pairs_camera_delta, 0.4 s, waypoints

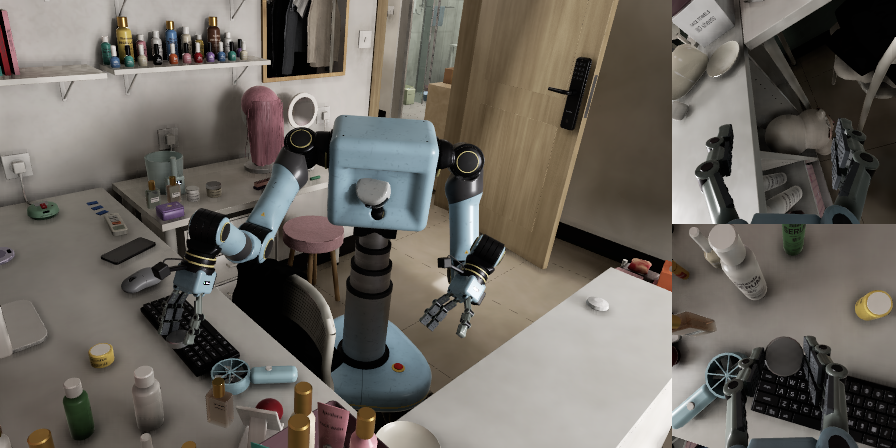R -322 227 1034, -28 96 0, -84 -24 48, 47. L 246 249 1174, -54 80 -27, -42 2 91, 104. Camera 762, 5 -90 -43

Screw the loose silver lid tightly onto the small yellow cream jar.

R: position x=-144 y=-15 z=+43 rotation rx=+1.2 ry=+8.2 rz=+5.4 grip=-10 | L: position x=+0 y=+0 z=+0 rotation rx=+0.0 ry=+0.0 rz=-0.1
